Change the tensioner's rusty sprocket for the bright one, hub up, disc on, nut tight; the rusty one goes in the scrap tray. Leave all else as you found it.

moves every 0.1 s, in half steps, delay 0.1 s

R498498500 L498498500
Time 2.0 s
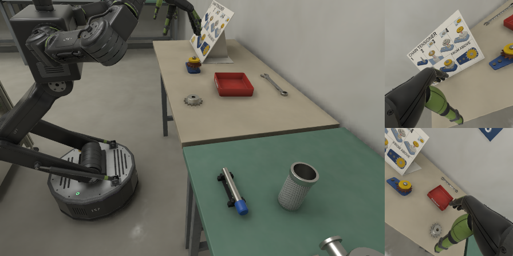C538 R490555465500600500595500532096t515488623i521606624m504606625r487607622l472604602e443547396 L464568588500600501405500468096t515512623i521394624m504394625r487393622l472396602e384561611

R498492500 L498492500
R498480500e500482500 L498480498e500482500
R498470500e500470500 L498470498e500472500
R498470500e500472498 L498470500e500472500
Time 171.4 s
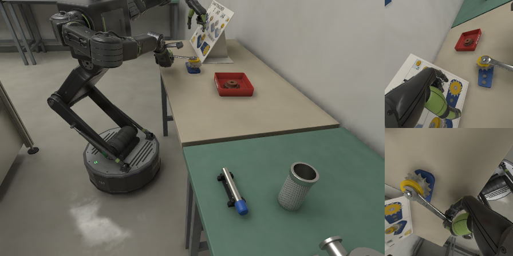C538 R474603534516512598503599488000t516540624i523555626m507555625r489543556l478542551e434562422 L506578571500600500420500560046t515496623i515413621m506456574r490460566l479461559e454552651

R478498502t497512495m499492496 L464512456500538500500t501489485i502511487
R474498502t496511496 L464512454500538500500t501490486i502510492
R474498502i498490497m499493497 L464512456500538498500t501489490i501509498
R476500502500498500500i499491497 L464514456498538498500t501489496i500505500
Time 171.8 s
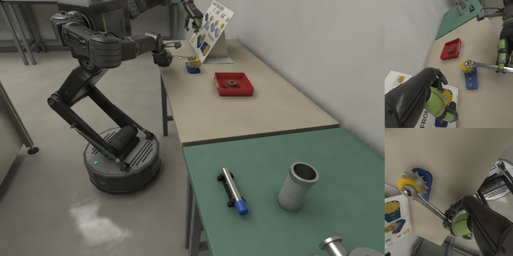C538 R471603534516512598503599488001t516539624i524555626m506555625r489543556l478542551e433561421 L500582561500600501440500580026t516483608i517428608m506456574r490460566l479461559e457551649

R486500502t497511496 L464514456498536500500t500497500i500501500e516488486
L466514454500538500500t500500499i501504499m500500499r500500499l500500499
R500498498 L470514456500538500500t500499500i500502500m501500500r500500499l500500501
Ri498492497m500494497 L468514456500536500500t500498499r500499500
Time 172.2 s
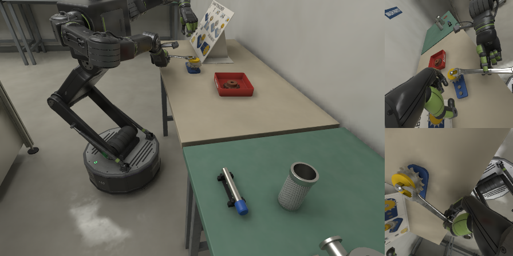C538 R469603535515512598503599488001t515538624i525554626m506554625r489543556l478542551e433562421 L493585552501600500465500594019t516479607i517432607m506456574r490460566l479461559e461549645

L466514456500536500500r500500501l500500501
L464514456498538500500t500498499i500503499m500500499r500500499l500500499
Rt498511496 L464514456498538500500t501498500i500499500m499500500r500501500l500500499
L466512456500538500500i500499500
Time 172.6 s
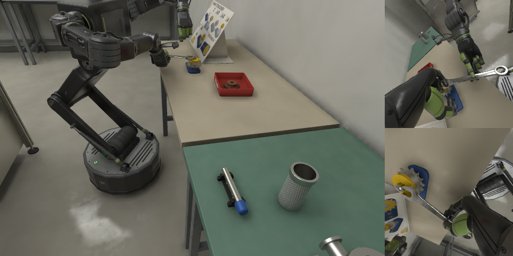C538 R469603535515512598503599488001t515538624i525554626m506555625r489543556l478542551e433562421 L486589543501600500492500600016t517476606i517433607m506457574r490460565l479461559e468548639

L466514456500536500500r500500501e534490462
L466514456498536500500l500500501e532490462
L470512464500530500500
L478508472500524500500
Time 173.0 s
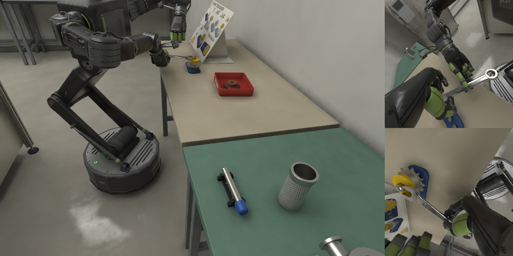C538 R469603534515512598503599488001t515538624i525554626m506554625r489543556l478542551e433561421 L479592534501600500518500598016t517475606i517431608m506457574r490460566l478461560e475546631

L486502484
L494500496498504498500
L496498500
L498498500500500500500
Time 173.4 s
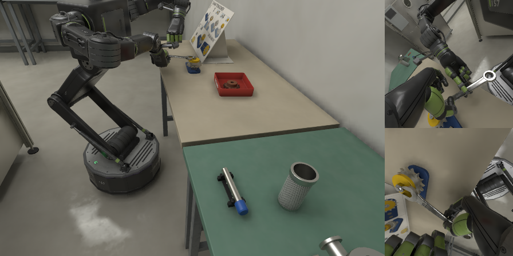C538 R469603535515512598503599488001t515538624i525554626m506554625r489543556l478542551e433562421 L478593532501600499524501597016t517475606i517431608m506457574r490460566l478461560e476546629

hold
hold
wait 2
Rt499511496i497491496
hold
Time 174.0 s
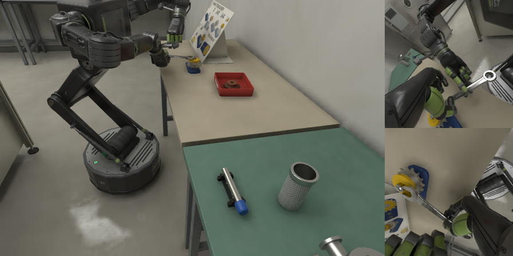C538 R469603535515512598503599488001t515538624i525554626m506554625r489543556l478542551e433562421 L478593532501600499523500597016t517475606i517431608m506457574r490460566l478461560e476546629

L498498498
hold
hold
hold
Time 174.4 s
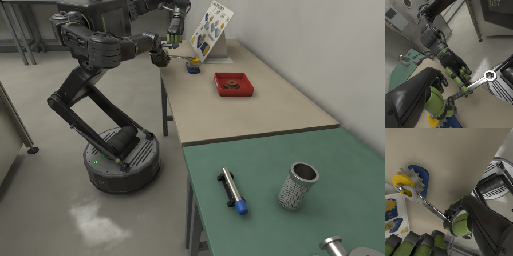C538 R469603535515512598503599488001t515538624i525554626m506554625r489543556l478542551e433562421 L478593532501600499523500597016t517475606i517431608m506457574r490460566l478461560e476546629

L498520502502500498500
L498542502
L498546502502500498500
L500536502
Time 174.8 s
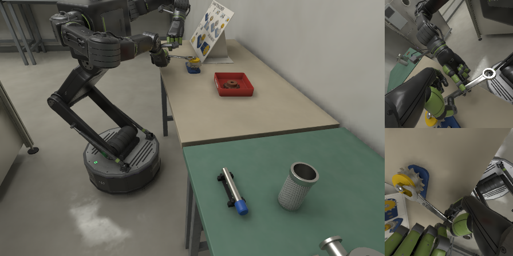C538 R469603535515512598503599488001t515538624i525554626m506554625r489543556l478542551e433562421 L478599532502600500524499597016t517475606i517431608m506457574r490460566l478461560e477548629

L498530500500500498500
L498524500
L498512500
hold
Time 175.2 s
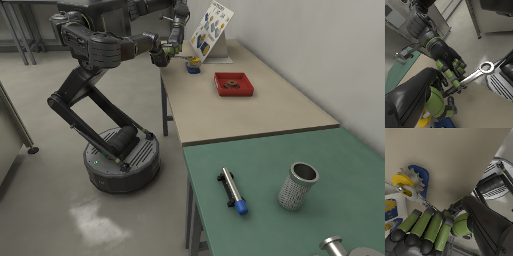C538 R469603535515512598503599488001t515538624i525554626m506554625r489543556l478542551e433562421 L478605532503600501524499597016t517475606i517431608m506457574r490460566l478461560e477551629

hold
Lt500495500i500505500
hold
Li501505500
Lt500498500i501505500
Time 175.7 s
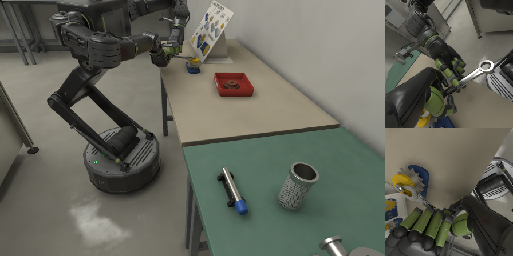C538 R469603535515512598503599488001t515538624i525554626m506554625r489543556l478542551e433562421 L478605532503600501524499597010t517471606i517435608m506457574r490460566l478461560e477551629

Li501505500
Lt500498500i500503500
Lt500497500i500500499
Lt500500499i500503498r500500499l501500499
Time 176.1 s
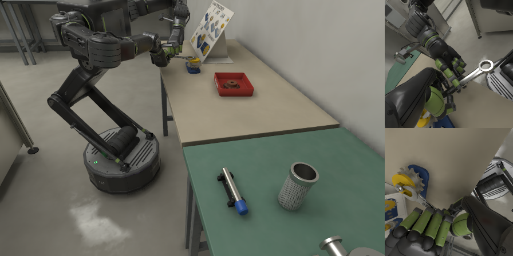C538 R469603535515512598503599488001t515538624i525554626m506554625r489543556l478542551e433562421 L478605532503600501524499597007t517469607i518438609m506457574r490460566l478461560e477551629

Lt501498498i501505497m500500498r500500497l501500498
Lm500500497l501500497
Rt500511496i497490496 Li501505498m500500497r500500497
Lm500500497r500500497l500500497
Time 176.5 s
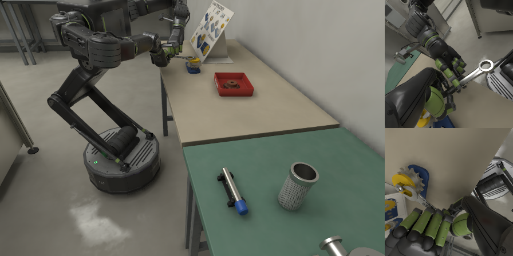C538 R469603535515512598503599488001t515538624i525554626m506554625r489543556l478542551e433562421 L478605532503600501524499597007t518469606i518438608m506457572r490460564l479461558e477551629

Lm500500497r500500497
Lm500500497r500500497l500500498
Lm501500497r500500497l500499498
Rt500508498i498492497m500496498
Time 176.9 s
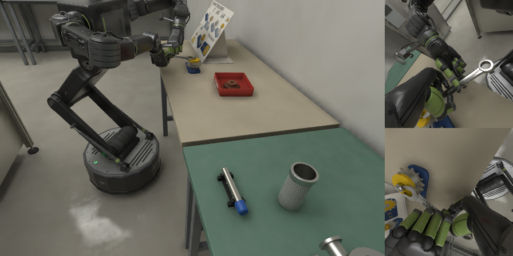C538 R469603535515512598503599488001t515538624i524554626m506554625r489543556l478542551e433562421 L478605532503600501524499597007t518469606i518438608m506456568r490460560l479461555e477551629

Rt500503499i499497499m500499499 Lm500500497r500499498l500499498
Rt500499500i500501500m500501500
Rt500497500i500503500m500503500
Rt500495500i500505500m500505500 Lt500497498m500499499r499498499
Rt500493500i500509499m500507500r500498504l500500501
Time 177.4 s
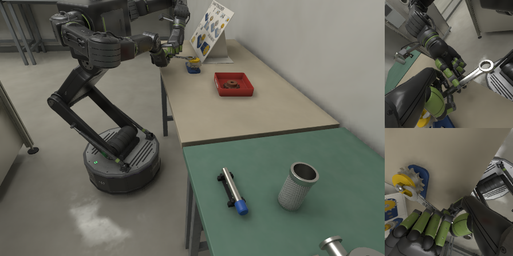C538 R469603535515512598503599488006t515536624i525557626m506557625r489543556l478542551e433561421 L478605532503600501524499597007t518469606i518438608m506456565r490459558l478459553e477551629

Rt500496500i499507499r500499504l501498505
Ri499503499m500503500r500498507l501499504
Rr500500504l501497504
Ri500499500r500500503l501498503 L498498498
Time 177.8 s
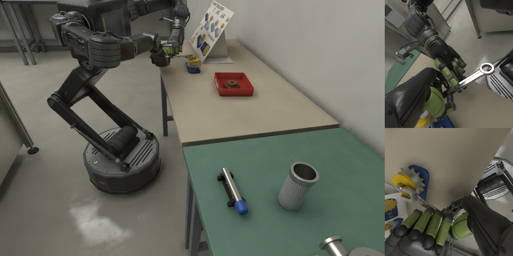C538 R469603535515512598503599488017t515531624i524564625m506564625r490541562l478540555e433561421 L478605532503600501524499597007t518469606i518438608m506456564r490458557l478459552e477551629

Rr500500502l501499503
Rr500500502l500501503
Rr500500502l500501501
R498498498t500493500i500506500m500506500l500501501
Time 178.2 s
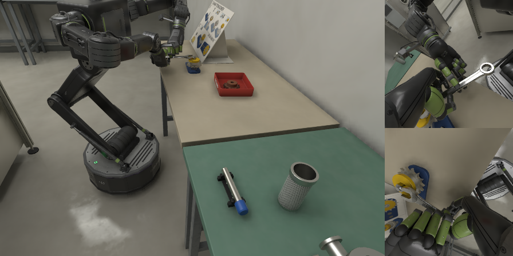C538 R469603534515512598503599488017t515531624i524563625m506564625r490541565l478539559e433561421 L478605532503600501524499597007t518469606i518438608m506456564r490458557l478459552e477551629

R496496486t500490500i500509500m500509500r500499501
R494496472
R490494460500506500500e466488470
R486490450500512500500 Le498490502
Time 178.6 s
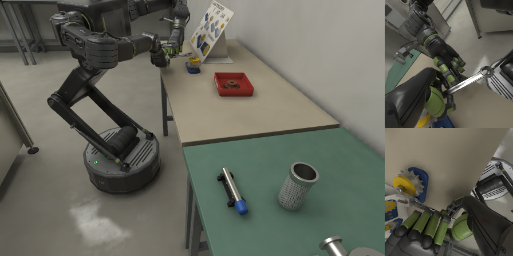C538 R469603531516512598503599488034t515522624i524572625m506572625r490540566l478539560e428561417 L478606532503600501524499597007t518469606i518438608m506456564r490458557l478459552e477551629

R484484434502516498500
R482478420502514496500
R484468410504508494500 Lt500498499i500504499
R487462404504500492500 L498498500t500498500
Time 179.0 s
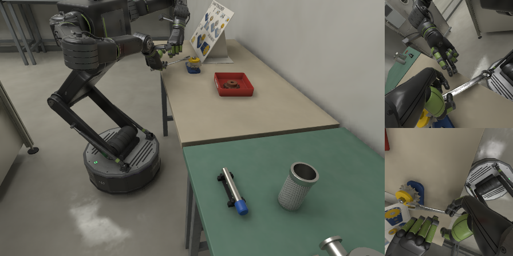C538 R466599516526510596503599488036t515521624i524572625m506572625r490540566l478539560e411560407 L478605532503600500524499597002t518466605i519443606m506456564r490458557l478459552e477549629

R487460402506496492500 Lt500497502i500503502m500501510r500502509l501502507
R487460404506496492500 Lt500497502i500503502
R487460406504496492500 Lt499497501i500503501
R490472440502496494500 Lt499497500i500503500r500500502
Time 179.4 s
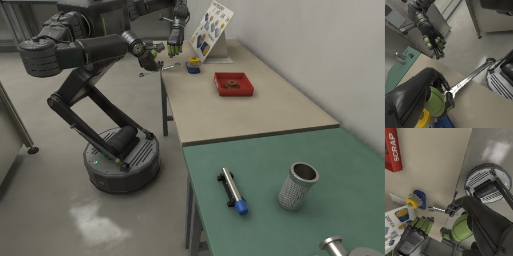C538 R464590494525505597509599492036t515521624i524572625m506572625r490540566l478539560e388562400 L478605532503600501524499597000t518463606i519446608m506457573r490460565l479461559e477549629

R496488480502498498500 Lt500496500
Lt500496500i500502500
Lt500496500
Lt501498498i501503498r500500499
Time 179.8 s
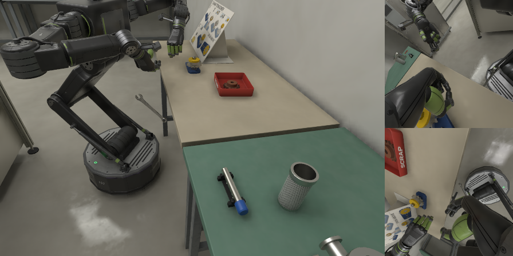C538 R463588489524504597511599493036t515521624i524572625m506572625r490540566l478539560e386562400 L478605532503600501524499597000t517460607i519447609m506457574r490460566l479461559e477549629

Lt501498498i501504498m500500498r500500497l500499498
Lm500500497l500500498
Lm500500497r500500497l500500497
Lm500500497r500499498l500499498
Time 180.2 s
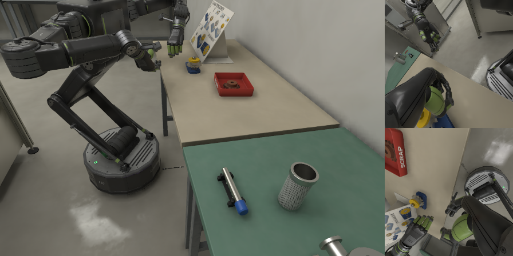C538 R463588489524504597511599493036t515521624i524572625m506572625r490540566l478539560e386562400 L478605532503600501524499597000t518460606i519449608m506457571r490460563l479461558e477549629

Lr500499498
Lm500500498l501499499
Lt500498499
L498488502t500499499i500501499
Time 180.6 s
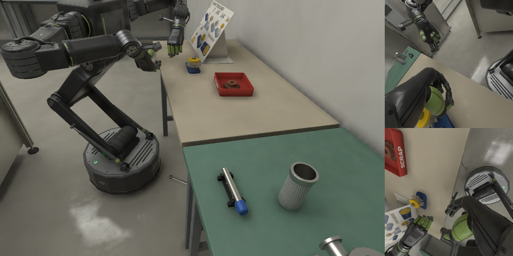C538 R463588489524504597511599493036t515521624i524572625m506572625r490540566l478539560e386562400 L478605532503600501524499597000t518460606i519449608m506457569r490459561l479460556e477549629

L498460502t500504500i499495499m500500502r500500501l500501501
L498448500t500511501i498486500m500500505r500500502l500500502
L498466500t500513501i498484500m500500505l500500502
Lt499510499i498487500m500500502r500500502l500500502
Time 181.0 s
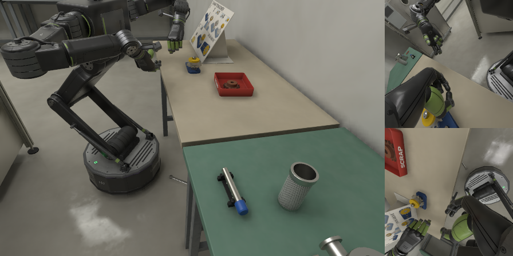C538 R463588489524504597511599493036t515521624i524572625m506572625r490540566l478539560e386562400 L478598532503600500523499597004t517467607i518440608m507457572r490459563l479460557e477547629

Lt499506500i499494500m500500502r500500502l500500502
Lt500503500r500500502
Ll500500501
Li500501500r500501501
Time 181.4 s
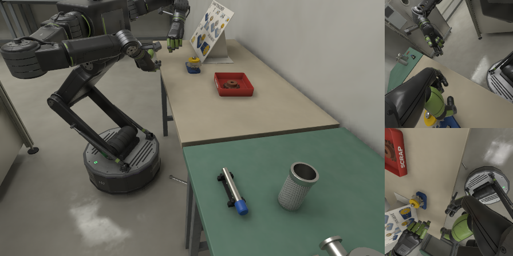C538 R463588489524504597511599493036t515521624i524572625m506572625r490540566l478539560e386562400 L478598532503600501523499597016t517475607i517431608m507457575r490460566l478460559e477547629

L498498502l501501501
L500498502
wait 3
B500499499
B499493495
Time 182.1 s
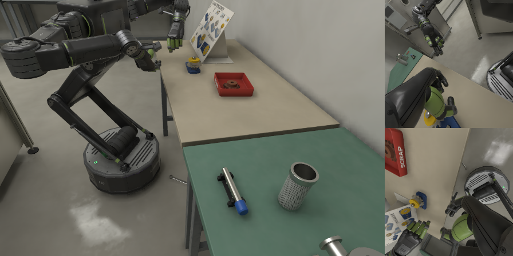C538 R463588489524504597511599493036t515521624i524572625m506572625r490540566l478539560e385562400 L478598532503600501524499597016t517475607i517432608m507457575r490460566l479461560e477547629

B499483489
B498472481
B497463475
B496454469
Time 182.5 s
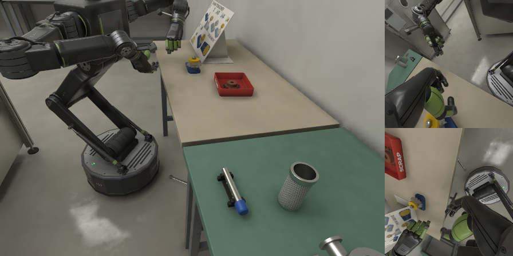C538 R458588479528504596510599493036t515521624i524572625m506572625r490540566l478539560e374562390 L475598521503600500527499596016t517475607i517432608m507457575r490460566l479461560e477547614

B495447464
B494442460
B494438458
B493437457
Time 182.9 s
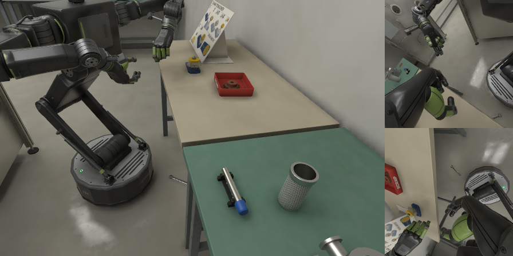C538 R441588450538504592509599492036t515521624i524572625m506572625r490540566l478539560e347562371 L463598490503600500538499593016t517475607i517432608m507457575r490460566l479461560e475547582

B493436456
B493436456
B494438458
B494442461
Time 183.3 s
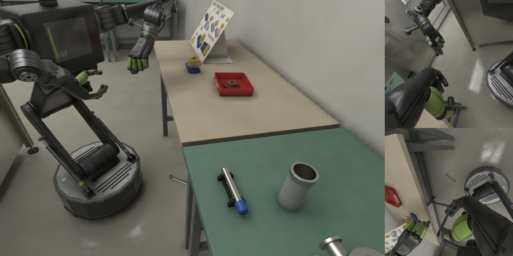C538 R417588419550504587508599491036t515521624i524572625m506572625r490540566l478539560e314562353 L444598456503600500550499587016t517475607i517432608m507457575r490460566l479461560e468547545

B495449465
B496456470
B497464475
B498474482
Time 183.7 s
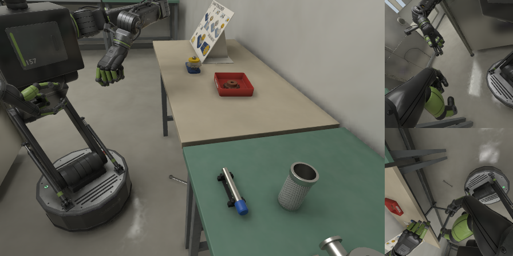C538 R396588397558504581508599490036t515521624i524572625m506572625r490540566l478539560e289562342 L426598431503600500558498581016t517475607i517432608m507457575r490460566l479461560e460547520

B499483488
hold
hold
hold
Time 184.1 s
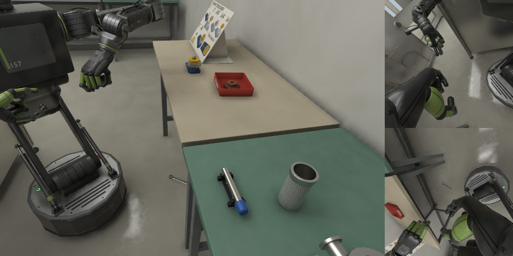C538 R389588391561504579507599490036t515521624i524572625m506572625r490540566l478539560e284562340 L421598424503600500560498580016t517475607i517432608m507457575r490460566l479461560e458547515

L498526498500496500500 B500500500
L492556492500492500500
L490584488500488500500
L492598488500484500500
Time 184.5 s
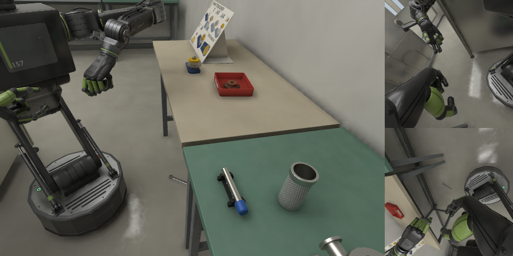C538 R390588391561504579507599490036t515521624i524572625m506572625r490540566l478539560e283562340 L421606424503600500557499582016t517475607i517432608m507457575r490460566l479461560e459551512

L494606490500484502500e508530472
L494610490498484502500e508538472
L492610488498484500500
L492610488500484500500
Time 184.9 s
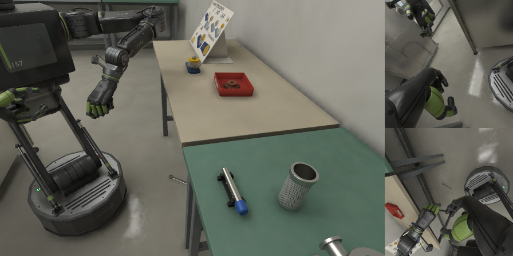C538 R390588391561504579507599490036t515521624i524572625m506572625r490540566l478539560e283562340 L419629421501600500547499588016t517475607i517432608m507457575r490460566l479461560e461560506

L494606488498484500500
L494608488498482500500
L494610490498482500500
L494608492498482500500
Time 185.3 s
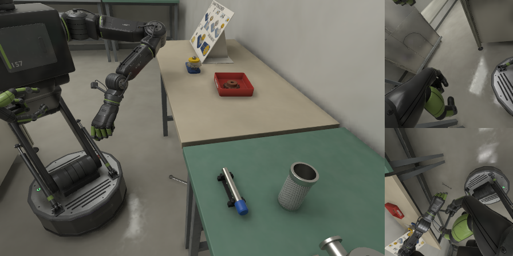C538 R390588391561504579507599490036t515521624i524572625m506572625r490540566l478539560e283562340 L417653418501600501537499593016t517475607i517432608m507457575r490460566l479461560e460576500

L496608502500482500500
L496606514500480500500
L496600528498476500500
L496588538498470500500
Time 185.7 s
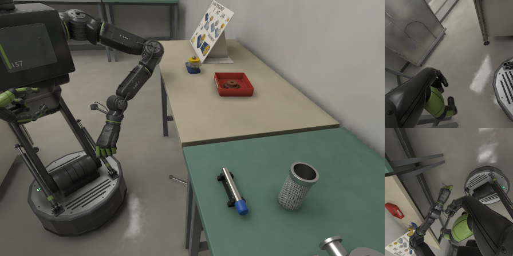C538 R390588391561504579507599490036t515521624i524572625m506572625r490540566l478539560e283562340 L416676419500600501524499597016t517475607i517432608m507457575r490460566l479461560e454595503

L498578550500464498500
L500572558500460498500
L500566568498460498500e446550572
L498560576498460498500
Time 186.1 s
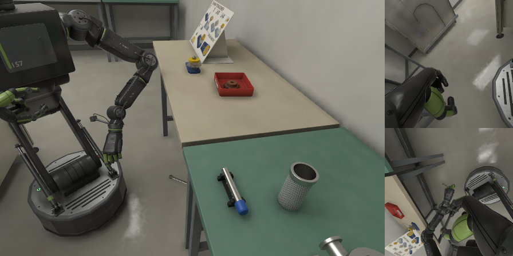C538 R390588391561504579507599490036t515521624i524572625m506572625r490540566l478539560e283562340 L415693430499600501498499600016t517475607i517432608m507457575r490460566l479461560e443609516

L498556580500460498500
L498558584500460498500
L498558584500460498500
L498556584500460500500
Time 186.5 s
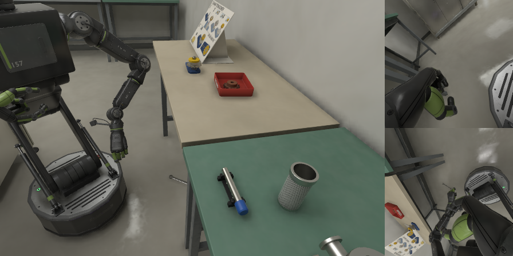C538 R390588391561504579507599490036t515521624i524572625m506572625r490540566l478539560e283562340 L414706447500600500469500595016t517475607i517432608m507457575r490460566l479461560e430615531

L498556582500460500500
L498556582500462498500e448514534
L496554584500462498500e452512528
L498548582500462498500
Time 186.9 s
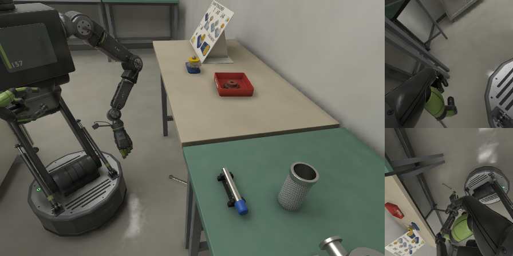C538 R390588392561504579507599490036t515521624i524572625m506572625r490540566l478539560e283562340 L413718465500600500443500582016t517475607i517432608m507457575r490460566l479461560e419618539

L500546584500460500500
L504540584500460500500
L502530566500460500500
L502520548502464500500
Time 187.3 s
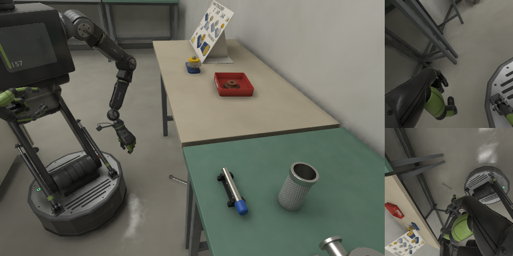C538 R389588392561504579507599490036t515521624i524572625m506572625r490540566l478539560e283562340 L414727483500600500422500562016t517475607i517432608m507457575r490460566l479461560e410620544

L502508522502478500500
hold
L500498500500498498500
hold
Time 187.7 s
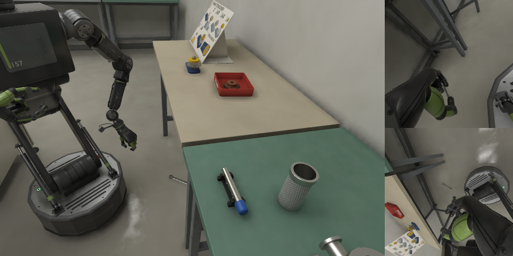C538 R389588392561504579507599490036t515521624i524572625m506572625r490540566l478539560e283562340 L414729487500600500414500551016t517475607i517432608m507457575r490460566l479461560e407620544

L500500500500500500500
L500500502500498502500
L502504512500484500500
L502508524500470500500
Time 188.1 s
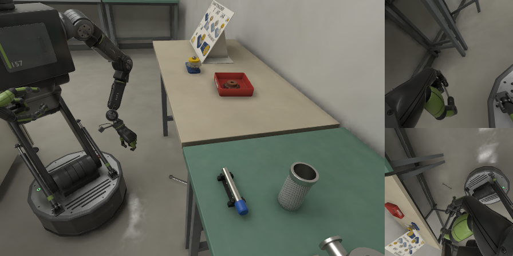C538 R389588392561504579507599490036t515521624i524572625m506572625r490540566l478539560e283562340 L414729488500600500413500549016t517475607i517432608m507457575r490460566l479461560e406621544

L502510530500462500500e482508500
L504508532500460500500
L502508532500460500500
L502508532500460500500
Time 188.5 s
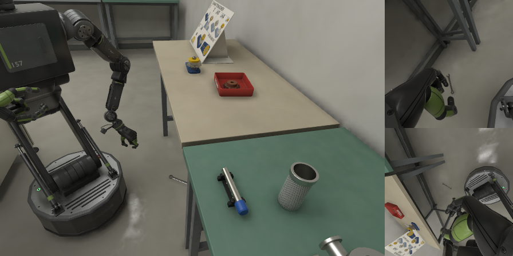C538 R389588392561504579507599490036t515521624i524572625m506572625r490540566l478539560e283562340 L414731494500600500403500523016t517475607i517432608m507457575r490460566l479461560e402622544

L504508532502462500500
L504508532502462500500
L504506532500462500500
L504506532500462500500
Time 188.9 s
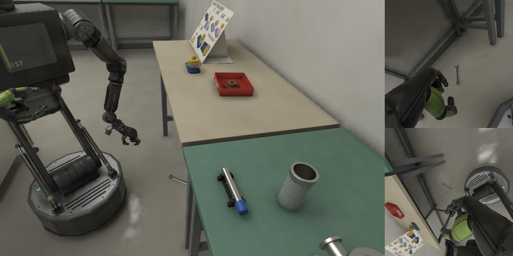C538 R389588392561504579507599490036t515521624i524572625m506572625r490540566l478539560e283562340 L415733501500600500400500494016t517475607i517432608m507457575r490460566l479461560e397624544

L506504534500460500500e490504496
L506504532500460500500
L506504532502462500500
L504504532502462500500
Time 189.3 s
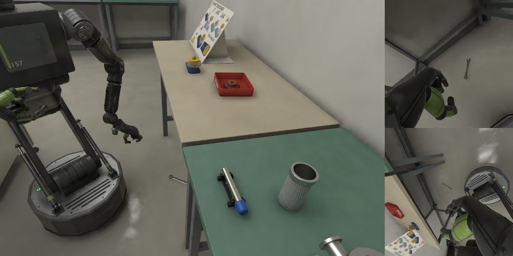C538 R389588392561504579507599490036t515521624i524572625m506572625r490540566l478539560e283562340 L416734508500600499406500465016t517475607i517432608m507457575r490460566l479461560e394625543

L504504534500462500500
L504504534500460500500
L506504532500460500500
L506504532500462500500
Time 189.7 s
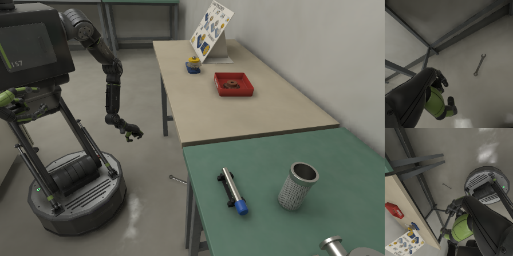C538 R389588392561504579507599490036t515521624i524572625m506572625r490540566l478539560e283562340 L417735515500600500420500439016t517475607i517432608m507457575r490460566l479461560e392625543

L506504532500462500500e500502498
L504504532502462502500
L506504532502460500500
L504504532500460500500
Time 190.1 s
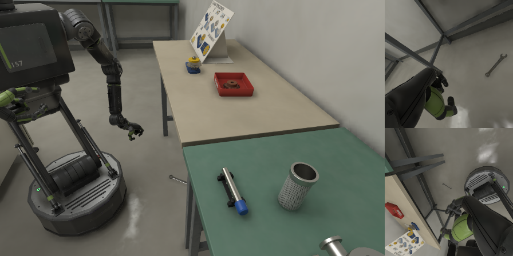C538 R389588392561504579507599490036t515521624i524572625m506572625r490540566l478539560e283562340 L418736522500600500441500419016t517475607i517432608m507457575r490460566l479461560e391626542

L506504532500462500500
L506502534500462500500
L506502532500462500500
L504504532500462502500
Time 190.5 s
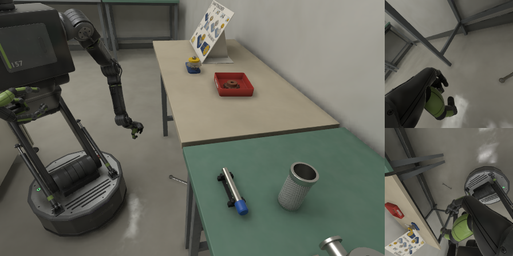C538 R389588392561504579507599490036t515521624i524572625m506572625r490540566l478539560e283562340 L420737529500600500467500406016t517475607i517432608m507457575r490460566l479461560e390627542

L504504526500468502500e508502496
L504502520500476500500
L504500512500486500500
hold
